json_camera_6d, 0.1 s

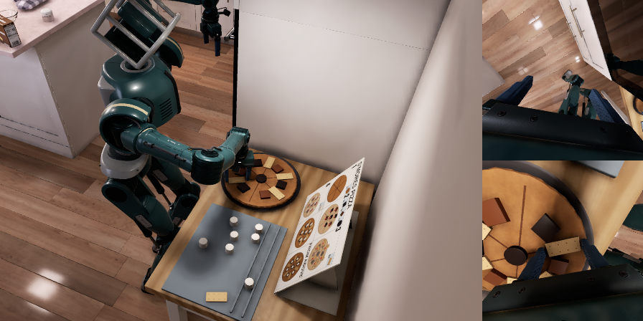R -14 66 1568, -4 72 70, -99 7 -13, 69. L -128 -498 1807, -2 71 70, 45 63 -63, 110. Base. Camera 1176, 3 -71 -70
{"right": {"position": [-0.014, 0.066, 1.568], "rotation": [0.139, 0.695, -0.706, -0.990, 0.070, -0.126], "gripper": 0.069}, "left": {"position": [-0.128, -0.498, 1.807], "rotation": [0.892, -0.302, 0.335, 0.451, 0.633, -0.629], "gripper": 0.110}, "base": [0.000, 0.000, 0.000]}

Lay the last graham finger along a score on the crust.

{"right": {"position": [-0.014, 0.056, 1.555], "rotation": [0.139, 0.695, -0.706, -0.990, 0.071, -0.125], "gripper": 0.069}, "left": {"position": [-0.128, -0.498, 1.807], "rotation": [0.892, -0.302, 0.335, 0.451, 0.633, -0.629], "gripper": 0.110}, "base": [0.000, 0.000, 0.000]}
